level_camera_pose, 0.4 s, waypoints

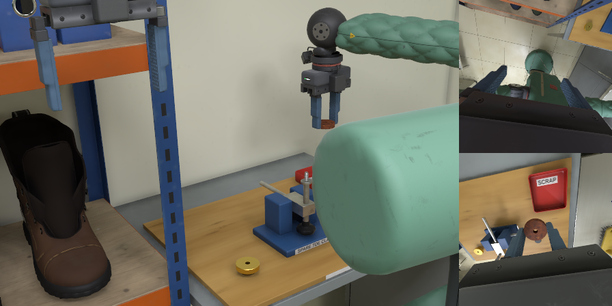R 203 405 1222, 0 100 -1, 81 1 58, 43. L -139 152 600, 0 100 0, 86 0 52, 110. Base. Camera 1515, -1 36 93, 100 4 0
R551601555500600499581501558043 L465538400500600500586500552110 B500500500

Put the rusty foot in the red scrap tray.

R555619570500600500585500553033
